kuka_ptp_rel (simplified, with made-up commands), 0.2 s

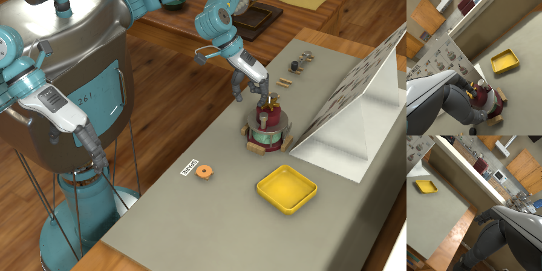R joints 140 69 -82 119 -85 98 -130, 433 -305 316, 0 0 -100, 100 0 0, 96, tips 15 -12 123, 21 106 124, 4 106 125. L joints 123 44 -102 120 68 -83 89, 525 175 141, 0 0 -100, -98 -19 0, 25, tips 15 -18 124, 15 -72 126, 6 -44 75. Torso joints 223. Base. Camera 993 -702 944, -42 60 -68, 83 55 -3

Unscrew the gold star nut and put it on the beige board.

R: PTP_REL {A1 0.22, A2 -0.14, A3 0.13, A4 -0.18, A5 0.14, A6 0.22, A7 -0.01}
L: PTP_REL {A1 0.75, A2 -1.58, A3 -1.19, A4 -3.35, A5 0.61, A6 1.68, A7 -1.41}
L: GRIP(25.9)
L: SET_index({index_x 0.9, index_y 0.1, index_z -1.1})
SET_torso({t1 -1.5})
